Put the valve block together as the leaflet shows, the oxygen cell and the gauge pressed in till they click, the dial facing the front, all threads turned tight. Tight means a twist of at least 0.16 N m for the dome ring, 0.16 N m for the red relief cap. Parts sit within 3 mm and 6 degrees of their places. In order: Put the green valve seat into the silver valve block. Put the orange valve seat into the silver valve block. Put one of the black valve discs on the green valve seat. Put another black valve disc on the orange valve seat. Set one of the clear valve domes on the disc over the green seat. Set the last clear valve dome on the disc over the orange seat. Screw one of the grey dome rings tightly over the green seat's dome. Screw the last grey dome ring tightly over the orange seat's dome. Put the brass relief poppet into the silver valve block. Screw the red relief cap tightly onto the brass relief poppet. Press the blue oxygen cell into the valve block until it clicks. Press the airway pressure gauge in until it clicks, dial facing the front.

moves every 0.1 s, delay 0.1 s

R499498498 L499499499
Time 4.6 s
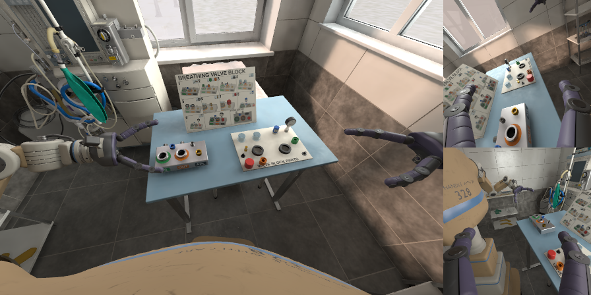C551 R580565300402519505508512599126t500426646i500574647e643542234 L451584320592523531521540411126t500575646i500426647e375584246

R499496498 L499497499
R499491498e500497502 L500491499e498490500
R499484497e499492503 L500483498e497480499
R499477497e499486503 L499477498e497474499
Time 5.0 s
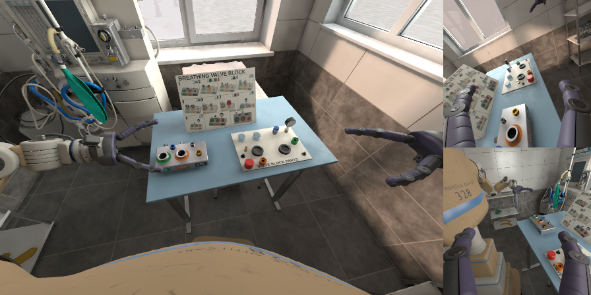C551 R581565300402519505508512599126t500426646i500574647e643543235 L451584320592523531521540411126t500575646i500426647e374583246

R499472497e499484503 L499473499e497473501
R499470498e499483503 L499471499e497473502
R498476498e499483502 L499476499e498476501
R499477498e499483502 L499477499e498477500
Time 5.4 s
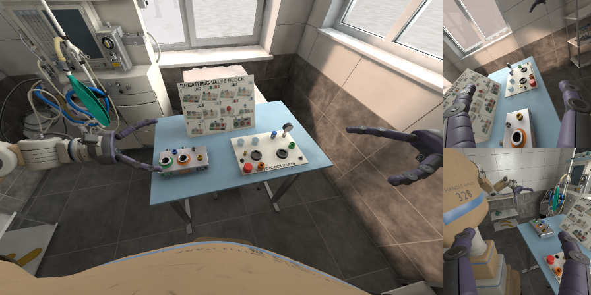C551 R580563300402519505508512599126t500426646i500574647e643546236 L451583320592523531521540411126t500575646i500426647e373582247

R499478497e499483502 L500478499e499477500
R499478498e499483503 L500478498e499477500
R499477498e499483503 L499477498e499476500
R499477498e499484503 L499478498e498477500
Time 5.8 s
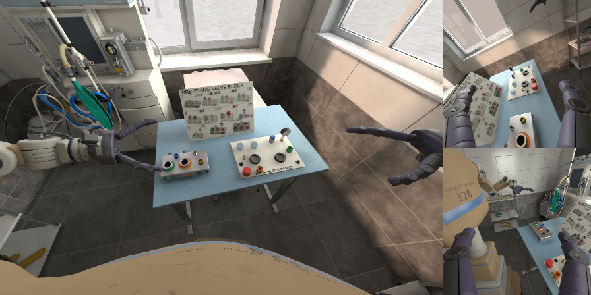C551 R581563300402519505508512599126t500426646i500574647e642548237 L451582320592523531521540411126t500575646i500426647e372581246

R499480498e499485503 L499481499e499478500
R499488498e499488503 L500488499e500482499
Re499495503 Le500490499
hold
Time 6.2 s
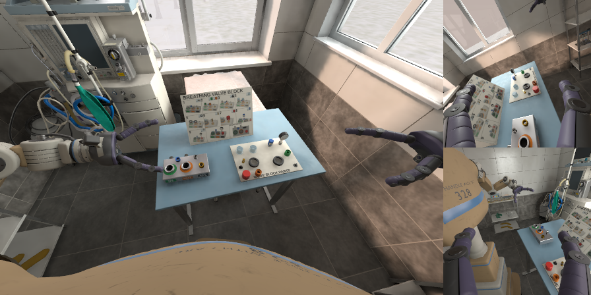C551 R581565300402519505508512599126t500426646i500574647e642550238 L451584320592523531521540411126t500575646i500426647e372581246

hold
hold
hold
B501499499
B504494495
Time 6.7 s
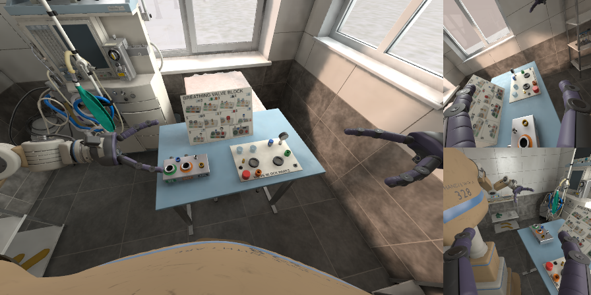C551 R581565300402519505508512599126t500426646i500574647e642550238 L451584320592523531521540411126t500575646i500426647e372580246

R499498498 B510485488
B516475480
B522467474
B526460469
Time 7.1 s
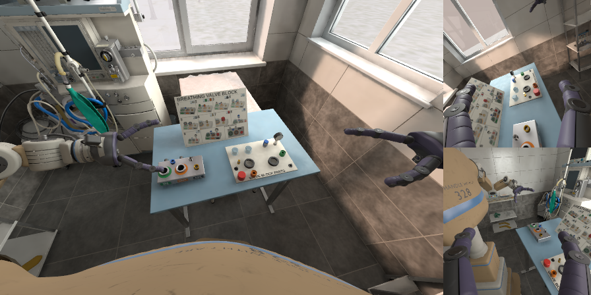C551 R581564300402519505508512599126t500426646i500574647e646550238 L452584320592523531521540411126t500575646i500426647e376581250

B530453463
B533448458
B536444455
B537443455
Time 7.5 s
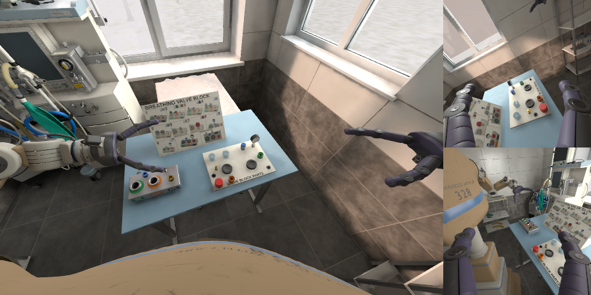C551 R581565300402519505508512599126t500426646i500574647e646550237 L452584320592523531521540411126t500575646i500426647e376580250

B538441454
L500498498 B537442454
B534445456
B532450460
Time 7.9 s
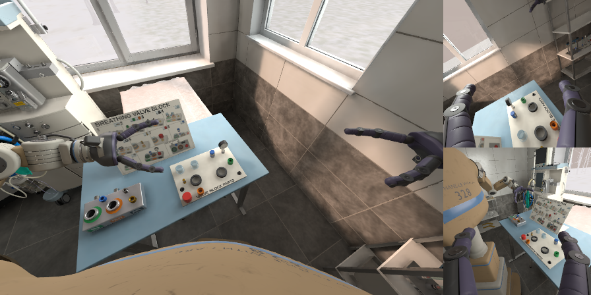C551 R580565300402519505508512599126t500426646i500574647e645550236 L451584320592523531521540410126t500575646i500426647e375580248

B528456465
B524462470
B519471477
B514480484
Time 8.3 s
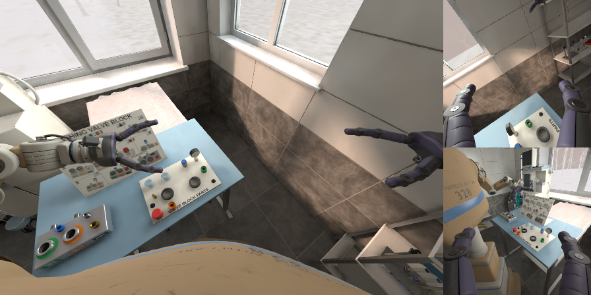C551 R580565299402519505507512599126t500426646i500574647e642550237 L451584319592523531521540411126t500575646i500426647e372580246

B508489491
hold
hold
hold
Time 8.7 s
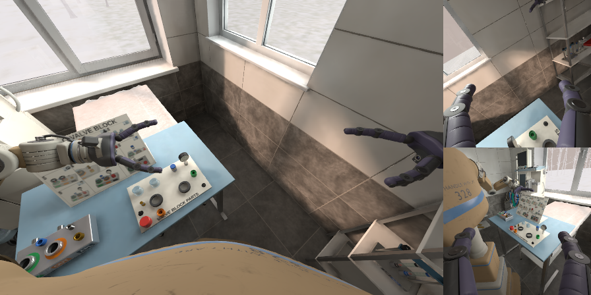C551 R580565299402519505507512599126t500426646i500574647e641550237 L450584319592523531521540411126t500575646i500426647e371580244

hold
hold
hold
hold
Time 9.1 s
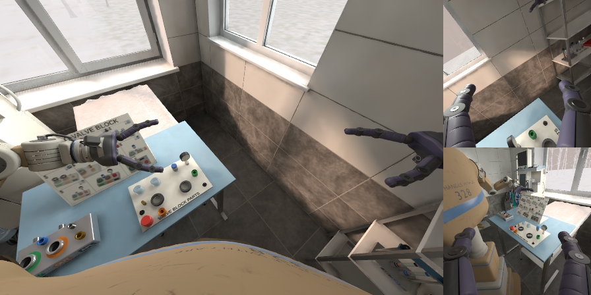C551 R580565300402519505508512599126t500426646i500574647e642550238 L451584320592523531521540411126t500575646i500426647e372580246

hold
hold
hold
L503511501494495497500t500496500i500505500
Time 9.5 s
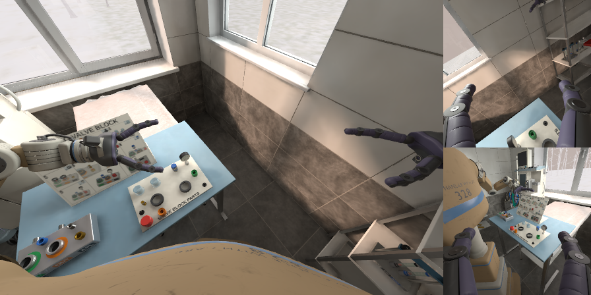C551 R580565300402519505507512599126t500426646i500574647e642550238 L451584320592523531521540411126t500575646i500426647e372580246

L507525503488489494500t500488500i500512500
L512539504481483491500t500488500i500512500
L514548506478480489500t500490500i500511500
L515555508476477487500t500493500i500511500
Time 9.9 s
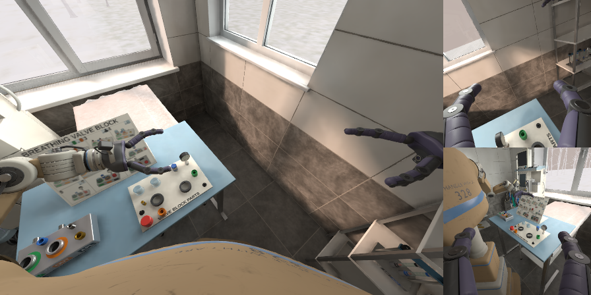C551 R580565300402519505507512599126t500426646i500574647e642550238 L455597322588521543540518410107t500562646i500438647e381591238

L515557509477476487500t500495500i500511500
L514557512480477491500t500495500i500511500
L512557515482478497500t500494500i500511500
L508556519485481506500t500493500i500511500
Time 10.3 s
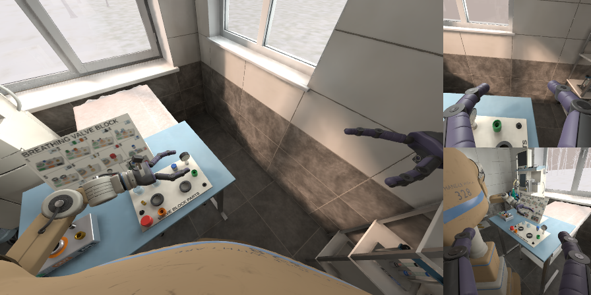C551 R580565300402519505508512599126t500426646i500574647e642550238 L461621328574525563567483428087t500555646i500451647e400603230

L505554521487484513500t500492500i500511500
L503553525487487519500t500492500i500512500
L502551526486491523500t500492500i500510500
L501549526485493523500t500492500i500505500
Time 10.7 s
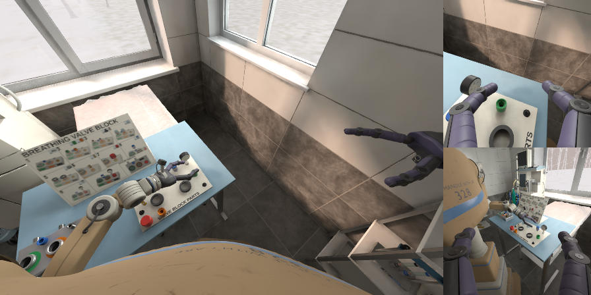C551 R580565300402519505508512599126t500426646i500574647e642550238 L463645338552550569584486447063t500545646i500465647e413608237

L500544523486495520500t500492500i500503500
L499534516490497514500t500497500
L499523509494498509500t500489498i500518495
L498511503t500495500i500501500
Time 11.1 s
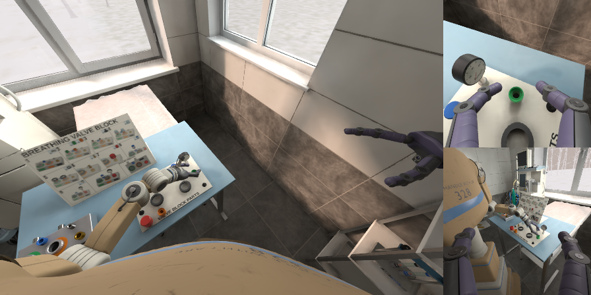C551 R580565300402519505508512599126t500426646i500574647e641550237 L462663346533572561589499453051t500537646i500470647e420609249

Lt500497500i500499500
Lt500500501i500492502
Lt500499500
hold
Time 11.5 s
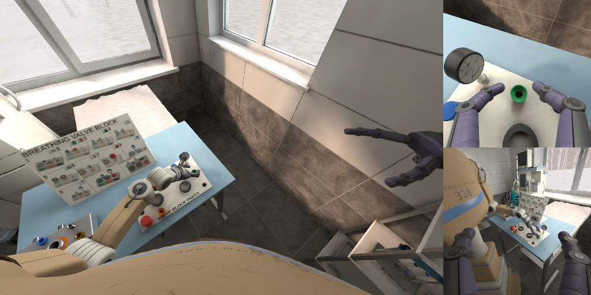C551 R580565300402519505507512599126t500426646i500574647e642550238 L462665347531573561589500454044t500532646i500471647e421609249

Li500499500
L499498499
hold
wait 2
L498507496499500500500
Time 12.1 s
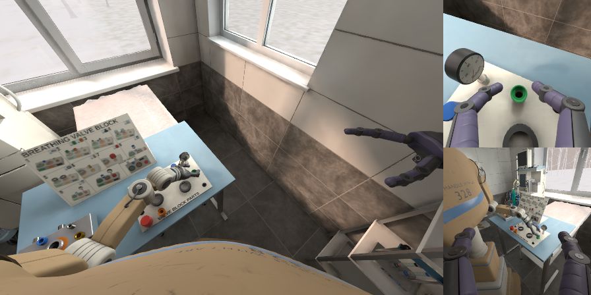C551 R580565300402519505507512599126t500426646i500574647e642550238 L462665347531573561589500454044t500531646i500470647e421609249

L498515494
L499518495
L499515497
L499508499
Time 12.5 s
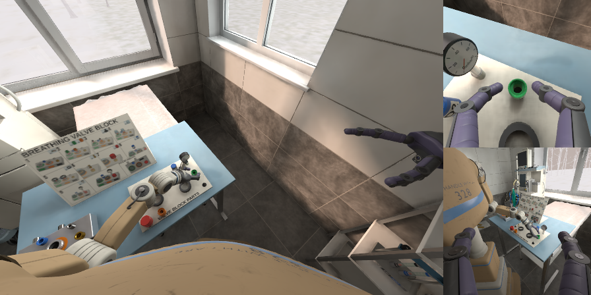C551 R580565300402519505507512599126t500426646i500574647e642550238 L462672346531574560589500454044t500531646i500470647e421609249

hold
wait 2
Lt500495500i500505500
hold
Lt500495500i500505500
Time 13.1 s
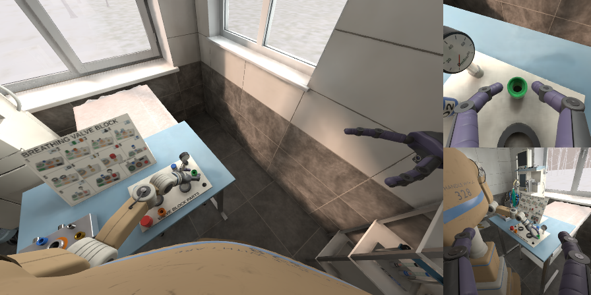C551 R580565300402519505507512599126t500426646i500574647e642550238 L462673346531574560589500454040t500528646i500472647e422609250

L499499499t500495500i500505500
Lt500495500i500505500
Lt500495500i500505500
Lt500499499i500502499
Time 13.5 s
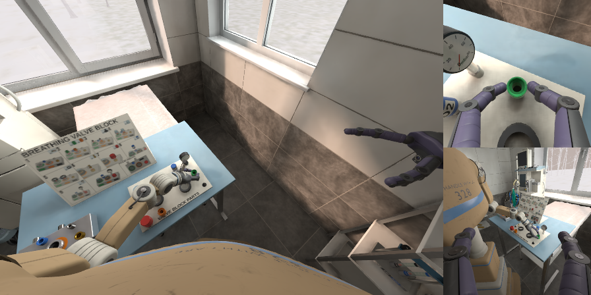C551 R580565300402519505507512599126t500426646i500574647e642550238 L462673346531574560589500454029t500523646i500477647e422609250

Lt500495498i500509497
Lt500490496i500516494
Lt500487496i500520493
L499496499t500487496
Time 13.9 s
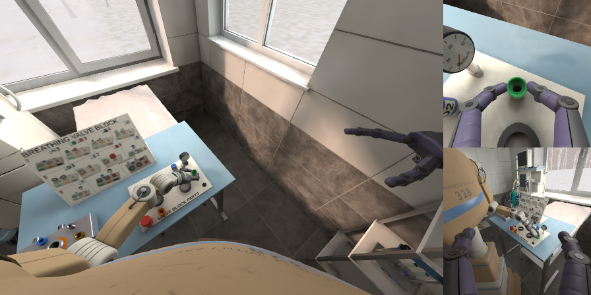C551 R580565300402519505507512599126t500426646i500574647e642550238 L462673346531574560589500454026t500522645i500479646e422609250

L499491499
L492485496500497500500
L481479491500493500500
L467478484500488500500e486500475
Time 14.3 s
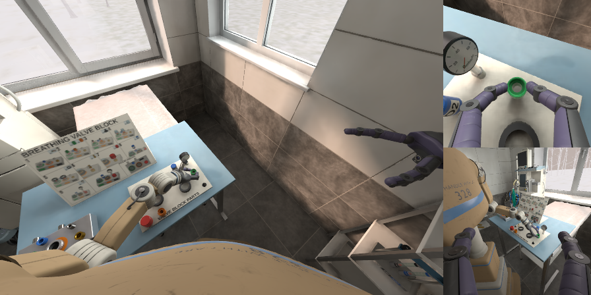C551 R580565300402519505507512599126t500426646i500574647e641550238 L460669345529574561590500457025t500521646i500479646e420609246

L454481479500483500500e484499468
L446486475499480500500e486498465
L443489475499479500500e489496466
L443490475499478500500e491494468
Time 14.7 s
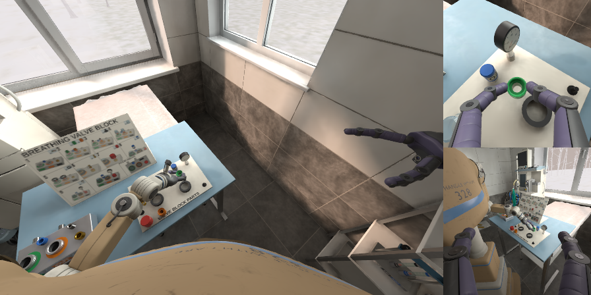C551 R580565300402519505507512599126t500426646i500574647e642550238 L440661336513575565598499480025t500521646i500479646e414608231

L443490475499478501500e492493471
L441490474499478501500
L442490475499478500500
L442491475499478500500
